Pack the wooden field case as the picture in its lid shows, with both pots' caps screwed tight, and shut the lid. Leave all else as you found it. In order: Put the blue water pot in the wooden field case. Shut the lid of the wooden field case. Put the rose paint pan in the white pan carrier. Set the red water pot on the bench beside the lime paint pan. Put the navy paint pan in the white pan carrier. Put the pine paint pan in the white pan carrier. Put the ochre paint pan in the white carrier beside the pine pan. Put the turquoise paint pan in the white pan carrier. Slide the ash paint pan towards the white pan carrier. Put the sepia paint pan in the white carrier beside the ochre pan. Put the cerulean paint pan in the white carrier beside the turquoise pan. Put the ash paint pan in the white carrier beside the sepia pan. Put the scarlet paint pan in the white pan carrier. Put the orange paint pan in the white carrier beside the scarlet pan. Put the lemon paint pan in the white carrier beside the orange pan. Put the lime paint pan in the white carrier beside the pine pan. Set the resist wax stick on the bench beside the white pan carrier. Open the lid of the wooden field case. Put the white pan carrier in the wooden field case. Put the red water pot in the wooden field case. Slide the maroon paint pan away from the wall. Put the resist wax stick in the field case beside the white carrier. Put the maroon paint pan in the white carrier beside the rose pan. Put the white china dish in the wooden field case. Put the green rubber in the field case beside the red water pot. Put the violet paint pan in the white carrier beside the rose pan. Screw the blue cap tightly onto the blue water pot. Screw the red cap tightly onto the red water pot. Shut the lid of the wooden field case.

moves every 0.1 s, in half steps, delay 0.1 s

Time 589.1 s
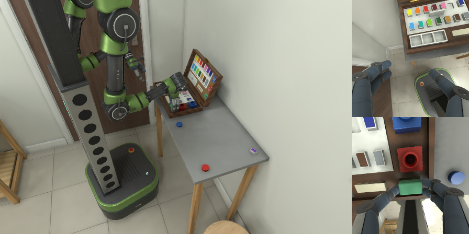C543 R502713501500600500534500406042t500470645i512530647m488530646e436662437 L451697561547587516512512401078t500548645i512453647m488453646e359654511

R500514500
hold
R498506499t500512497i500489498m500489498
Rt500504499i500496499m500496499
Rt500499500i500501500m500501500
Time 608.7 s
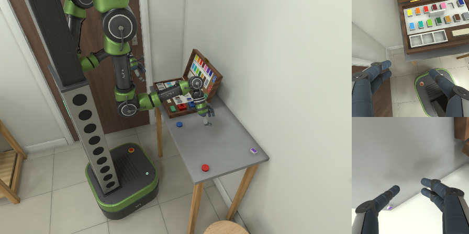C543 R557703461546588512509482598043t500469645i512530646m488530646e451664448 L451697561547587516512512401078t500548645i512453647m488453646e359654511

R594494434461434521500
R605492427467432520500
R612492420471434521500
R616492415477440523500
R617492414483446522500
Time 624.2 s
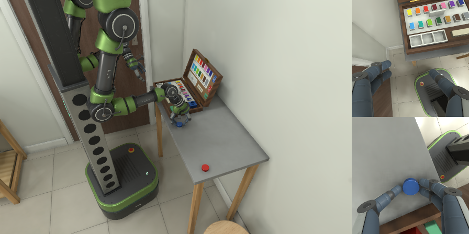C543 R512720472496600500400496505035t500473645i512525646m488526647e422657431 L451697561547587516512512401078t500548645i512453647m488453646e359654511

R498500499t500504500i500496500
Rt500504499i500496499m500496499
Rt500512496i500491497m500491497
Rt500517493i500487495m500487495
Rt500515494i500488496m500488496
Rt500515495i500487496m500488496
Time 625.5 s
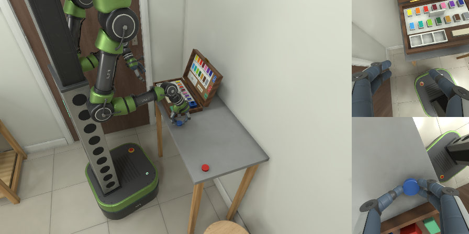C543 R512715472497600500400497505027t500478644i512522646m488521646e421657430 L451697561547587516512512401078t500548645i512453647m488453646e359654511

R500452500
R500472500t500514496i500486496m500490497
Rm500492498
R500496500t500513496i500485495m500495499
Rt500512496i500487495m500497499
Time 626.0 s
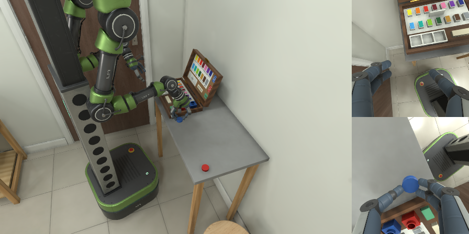C543 R512709472496600500400496505025t500478644i512524647m488517645e421657430 L451697561547587516512512401078t500548645i512453647m488453646e359654511

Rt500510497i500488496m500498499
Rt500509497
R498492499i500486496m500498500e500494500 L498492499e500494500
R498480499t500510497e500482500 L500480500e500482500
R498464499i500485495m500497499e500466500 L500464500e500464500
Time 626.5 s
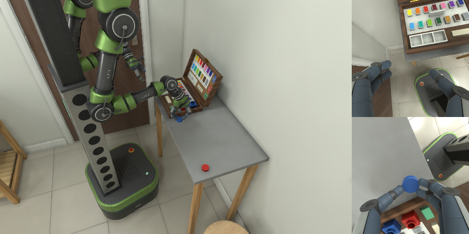C543 R512708472496600500400496505026t500478644i512524647m488518646e421656430 L450696561547587516512512401078t500548645i512453647m488453646e359654511

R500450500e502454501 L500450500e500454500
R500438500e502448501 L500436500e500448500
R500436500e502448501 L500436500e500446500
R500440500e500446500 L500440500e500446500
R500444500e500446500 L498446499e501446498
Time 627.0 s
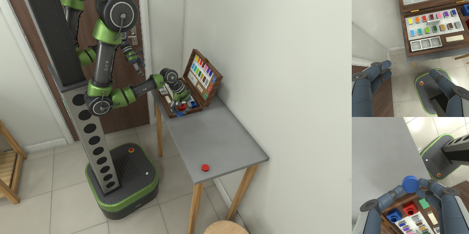C543 R512696472496600500400496505026t500478644i512524647m488518645e421645430 L451683561547587516512512401078t500548645i512453647m488453646e359643511

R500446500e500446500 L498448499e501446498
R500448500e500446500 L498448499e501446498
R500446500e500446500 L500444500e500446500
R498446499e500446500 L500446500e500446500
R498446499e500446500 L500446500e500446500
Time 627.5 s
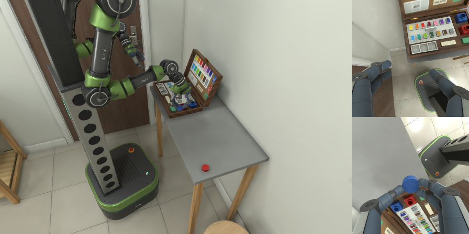C543 R512684472496600500400496505026t500478644i512524647m488518645e422634430 L451672561547587516512512401078t500548645i512453647m488453646e359632511

R498448499e500446500 L500448500e501446498
R500446500e500446500 L500446500e501446498
R500450500e500446500 L500450500e501446498
R500460500e500448500 L500460500e500448497
R500476500e500464500 L498476499e500464497
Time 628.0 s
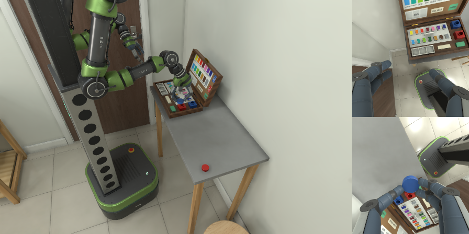C543 R512673472496600500400496505026t500478644i512524647m488518645e421622430 L451661561547587516512512401078t500548645i512453647m488453646e359620511

hold
hold
Rm500498500
hold
hold
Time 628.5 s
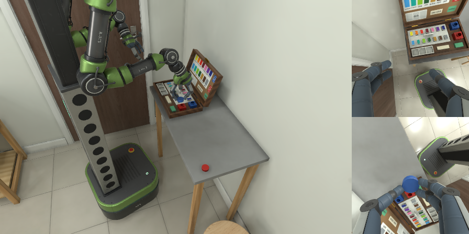C543 R512672472496600500400496505026t500478644i512524647m488518646e421620430 L450660561547587516512512401078t500548645i512453647m488453646e359618511

B500498500
B500490500
B501477501
L504498495 B501463502
B502453502
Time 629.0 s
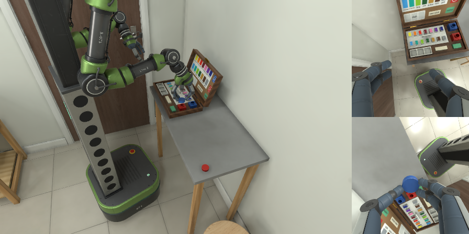C543 R516672467497600500400497505026t500478644i512524647m488518646e427620424 L454660555547587516512511401078t500548645i512453647m488453646e364618504

B502446502
B502444503
B501448503
Rt500509498m500499500 B501456502
B501468501
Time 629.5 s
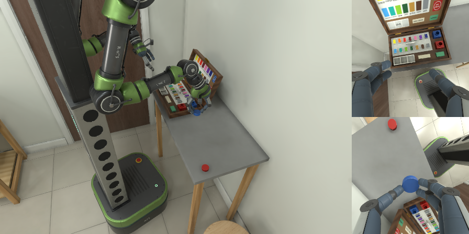C543 R534673443496600501400496504026t500478644i512524647m488518646e444620402 L472660531547587517513513402078t500548645i512453647m488453646e381618482

B501481501
hold
Rt500508497i500488496m500500501
Ri500489496
Rt500507498
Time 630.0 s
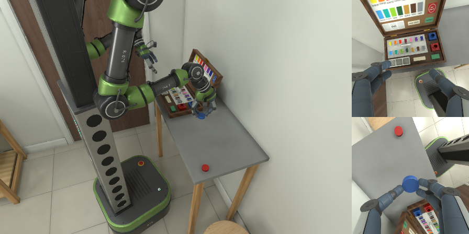C543 R536672442497600500400497504026t500478644i512524646m488519647e447620398 L474660529547587517513512402078t500548645i512453647m488453646e384618478

Ri500487496m500500499
Ri500486496m500499499
hold
Rt500509498i500486496
Rt500509497m500499500
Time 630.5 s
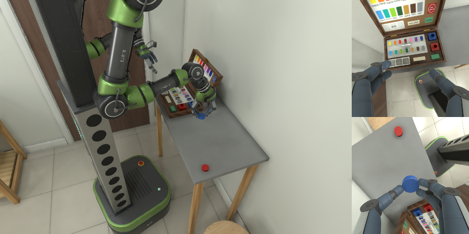C543 R537672441496600500400496504026t500478645i512524646m488519646e447620398 L474660528547587517513512402078t500548645i512453647m488453646e383618478

hold
hold
hold
R500508523
R497518552
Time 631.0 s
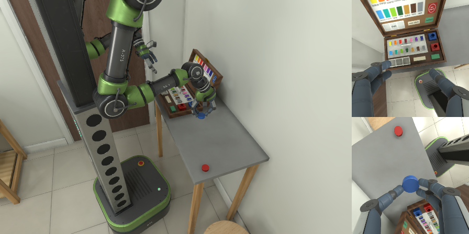C543 R536672442496600500400496504026t500478645i512524646m488519646e447620398 L474660529547587517513512402078t500548645i512453647m488453646e383618478

R494528585
R492536606
R492540619
R493542625
R492542626
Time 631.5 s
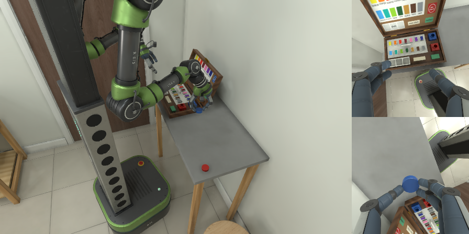C543 R535680463497600500400497504026t500478645i512524646m488519646e462624399 L474660529547587517513512402078t500548645i512453647m488453646e383618478

R492542626
R490542625
R490542625
R491544623
R493546622
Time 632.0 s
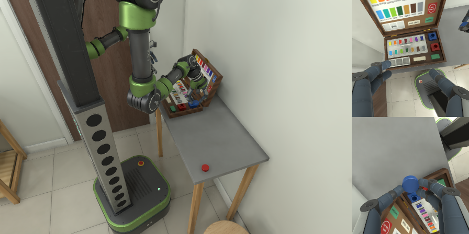C543 R534690490497600500400497504026t500478645i512524646m488519646e477627415 L474660529547587517513512402078t500548645i512453647m488453646e383618478

R492552616
R492556606
R493554576
R495548545
R496534518
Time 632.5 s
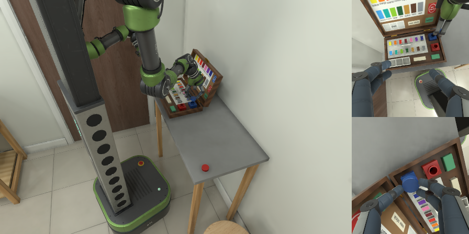C543 R533701510496600500400496504026t500478645i512524646m488519646e484625433 L474660529547587517513512402078t500548645i512453647m488453646e383618478

R498520506
hold
hold
hold
hold
hold
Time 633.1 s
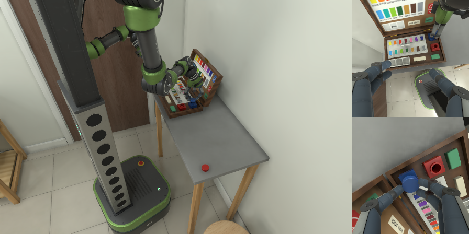C543 R532704511496600500400496504026t500478645i512524646m488519646e485625435 L474660529547587517513512402078t500548645i512453647m488453646e383618478

hold
hold
hold
hold
hold
hold
R498498496
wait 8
R500508497
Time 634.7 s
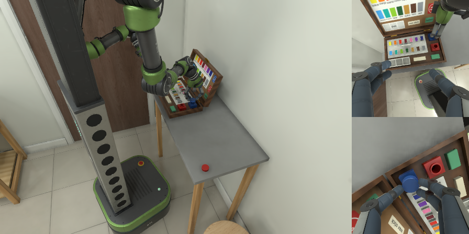C543 R532704511496600500400496504026t500478645i512524646m488519646e485625434 L474660529547587517513512402078t500548645i512453647m488453646e383618478

R500518497
R500524497
R500524497
R500520497
R498512499500504500500
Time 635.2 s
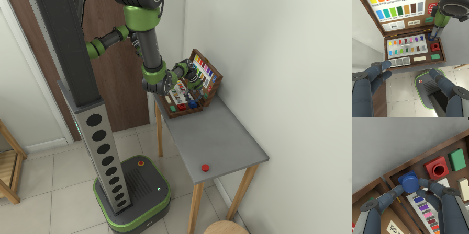C543 R532708511496600500400496504026t500478645i512524646m488519646e485625436 L474660529547587517513512402078t500548645i512453647m488453646e383618478

R498506499500524500500
R498504499500550500500i500485495
R498504499500582500500i500484495
R498504499500606500500t500509498m500498500
R498504496500622500500
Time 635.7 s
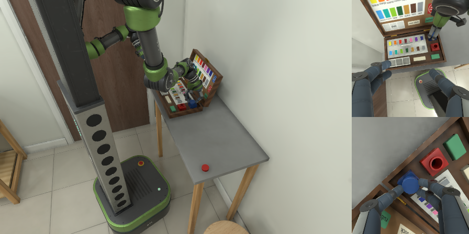C543 R532709511497600502409496542026t500478644i512524646m488519646e488623442 L474660529547587517513512402078t500548645i512453647m488453646e383618478

R498504496497628500500t500510497
R497504495497628500500
R497502495496628502500i500490498m500494497
R497500495499628502500
R495500496499628502500
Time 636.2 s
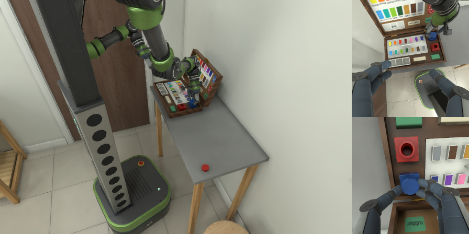C543 R533709511500600504480496598026t500477645i512523646m488518645e496617455 L474660529547587517513512402078t500548645i512453647m488453646e383618478

R495500496499628502500t500513496
R497500498499628502500i500489498
R497502498500628503500t500514495i500489497m500494498
R497502498500628503500i500488497
R496500499500628503500t500513496
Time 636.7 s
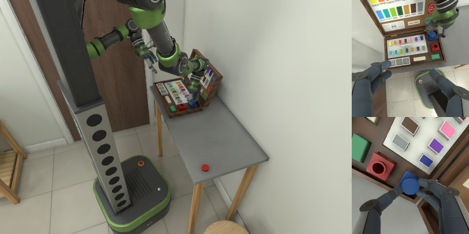C543 R533709511503600503567496574026t500478644i512523646m488518645e502614456 L474660529547587517513512402078t500548645i512453647m488453646e383618478

R497500500500628503500
R500500500502628501500
R500502500502628501500
R500502500502628501500
R499500502502628501500
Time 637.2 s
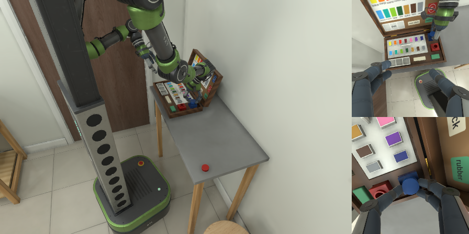C543 R532709510504600499599496491026t500478644i512523646m488518645e500619446 L474660529547587517513512402078t500548645i512453647m488453646e383618478

R499500502503628500500
R500500500503628500500
R500500500503628500500
R500500500503628500500
R500502497501628498500
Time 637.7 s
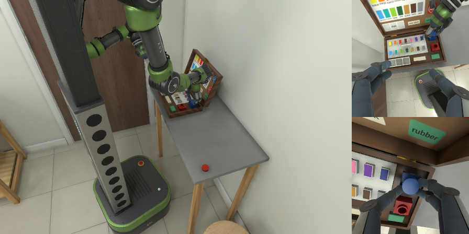C543 R532709511501600496552496415026t500478644i512523646m488518645e491624434 L474660529547587517513512402078t500548645i512453647m488453646e383618478

R500502497501626498500
R501500498504612498500
R500502500504592498500
R500500500504558498500
hold
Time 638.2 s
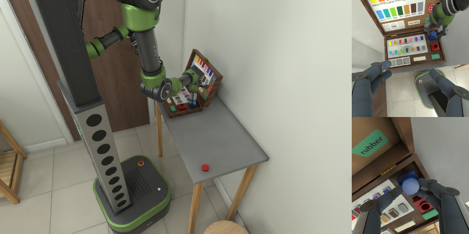C543 R532709511498600496479496402026t500478644i512523646m488518645e484626427 L474660529547587517513512402078t500548645i512453647m488453646e383618478

R501500498501510498500
Ri500487496m500494499
hold
hold
Rt500507498i500493498m500497499
Rt500499500i500499500m500500499
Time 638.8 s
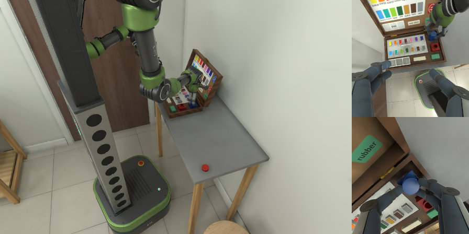C543 R532709511499600497475497403028t500476644i512524646m488519646e484626427 L474660529547587517513512402078t500548645i512453647m488453646e383618478

Rt500498500i500501500m500501500
Rt500497500i500502500m500503500
Rt500497500i500504500m500504500
Rt500494500i500506500m500510500
Rt500494501i500504500
Rm500506501
Rm500503501
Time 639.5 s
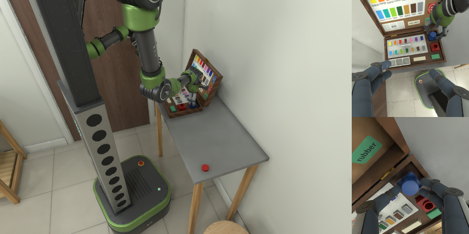C543 R532710511499600497475497403042t500469645i512530647m488528646e484626427 L474660529547587517513512402078t500548645i512453647m488453646e383618478

hold
R500498500500486500500
R499494502500464500500
R500492503500432500500
R499494502500404500500
R499496502500386500500
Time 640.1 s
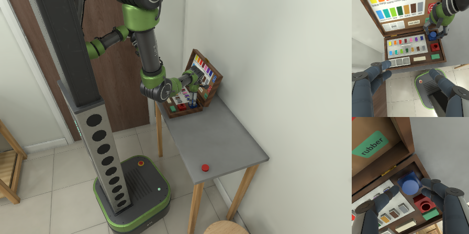C543 R532709511500600496500496400044t500468645i512530647m488530647e486626429 L474660529547587517513512402078t500548645i512453647m488453646e383618478

R496498499500376500500
R497498500502374501500
R496498499502372501500
R497498498500372503500
R497498498499372502500
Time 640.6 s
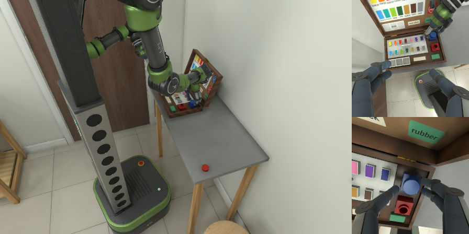C543 R532709511504600498578496438045t500468645i512530647m488530647e495623438 L474660529547587517513512402078t500548645i512453647m488453646e383618478

R497498498499374502500
R498498496499374502500
R498498496499374502500
R499498494497374500500
R499498494498374499500
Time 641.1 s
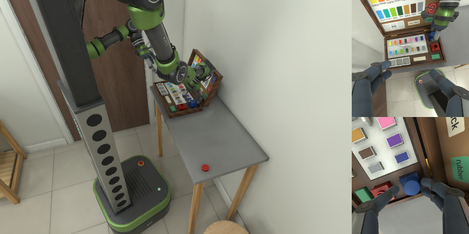C543 R532709511503600502596496526045t500468645i512530647m488530647e502617451 L474660529547587517513512402078t500548645i512453647m488453646e383618478

R501496496498374499500
R500496497498374499500
R500498497497372500500
R500498497497372500500
R501498498500374500500
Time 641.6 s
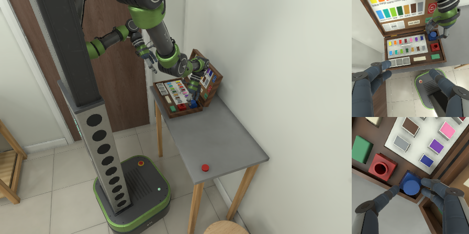C543 R532709510501600504536496593045t500468645i512530647m488530647e499615457 L474660529547587517513512402078t500548645i512453647m488453646e383618478

R501498498500374500500
R500500497500374500500
R501498498498374499500
R501500498500374497500
R501500498500374497500
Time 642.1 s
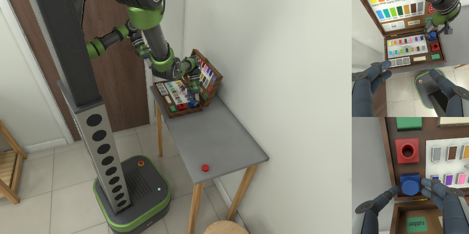C543 R533709510497600503447496585045t500468645i512530647m488530647e492620450 L474660529547587517513512402078t500548645i512453647m488453646e383618478

R501500498501372498500
R501500498501382498500
R501502498501398498500
R498504499501426498500
R498502499501458498500
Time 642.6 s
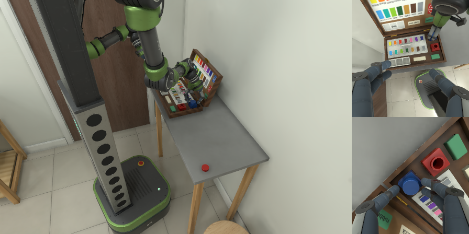C543 R533709511496600500401496515045t500468645i512530647m488530647e486624438 L474660529547587517513512402078t500548645i512453647m488453646e383618478

Rt500505500i500495500m500495500
hold
Rt500505500i500495500m500495500
Rt500505500i500495500m500495500
Rt500502500i500499500m500499500
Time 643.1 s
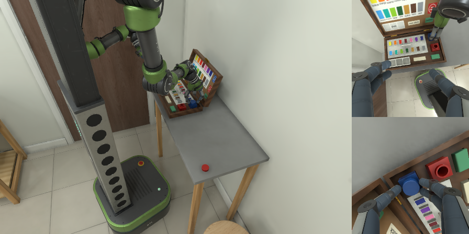C543 R533709511497600500400497503034t500474645i512525647m488525647e486624436 L474660529547587517513512402078t500548645i512453647m488453646e383618478

Rt500506499i500496499m500495499
Rt500513496i500490497m500490497
Rt500519492i500485495m500484495
R498500499500514500500t500517493m500485495
R500500497500538500500t500516494i500486496
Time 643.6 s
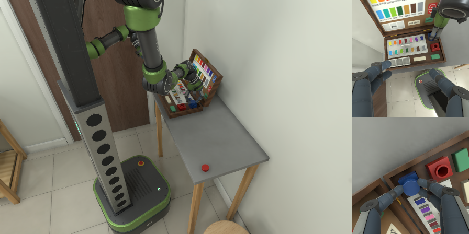C543 R533709511497600500400497505027t500479644i512523646m488523646e486624436 L474660529547587517513512402078t500548645i512453647m488453646e383618478

R500500497500568500500t500514495
R498500496500596500500
R497500498500614500500
R497500498500622500500
R498500496499626502500
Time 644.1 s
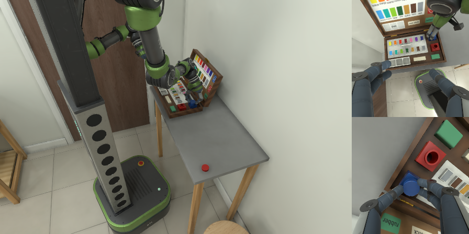C543 R533710510497600503425496566027t500478644i512522646m488522646e490621446 L474660529547587517513512402078t500548645i512453647m488453646e383618478

R497498495497626500500
R495498496497628500500
R495498496497626500500
R497500498499626502500
R497500498499626502500
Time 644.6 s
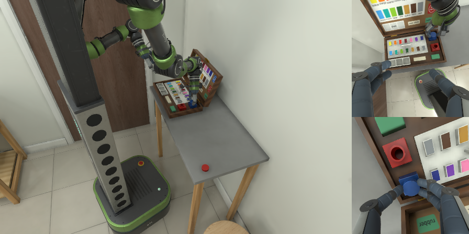C543 R532710510501600504508496600027t500478644i512522646m488522646e498615457 L474660529547587517513512402078t500548645i512453647m488453646e383618478

R497500498500628500500
R496498499500628500500
R496498499500626500500
R497500500500626503500
R497500500500626503500
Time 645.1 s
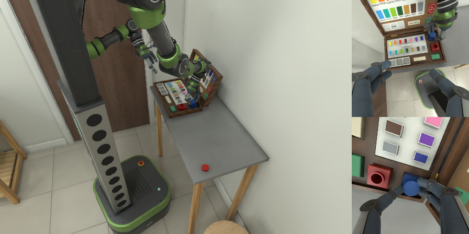C543 R532710511504600502585496553027t500478644i512522646m488522646e502615454 L474660529547587517513512402078t500548645i512453647m488453646e383618478

R498500499502626501500
R500500500502626501500
R500500500500628500500
R500500500502628501500
R500500500500628500500
